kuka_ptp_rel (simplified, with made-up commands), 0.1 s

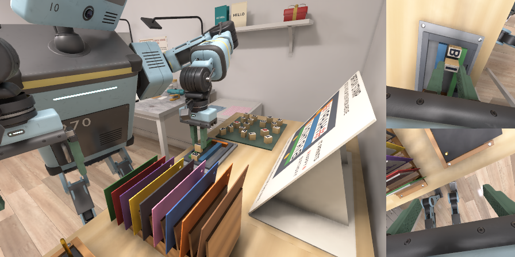R joints 134 43 -85 123 105 -96 82, 406 -159 161, -1 0 -100, 0 -100 0, 110. L joints -24 127 51 134 99 -69 -5, 382 236 68, 0 0 -100, -98 -22 0, 23. Torso joints 340. Base. Camera 785 -124 366, -70 59 -41, 67 74 -7

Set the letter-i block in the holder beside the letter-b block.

L: PTP_REL {A1 -0.78, A2 0.50, A3 -0.47, A4 -0.04, A5 -1.20, A6 0.79, A7 0.71}
L: GRIP(17.0)
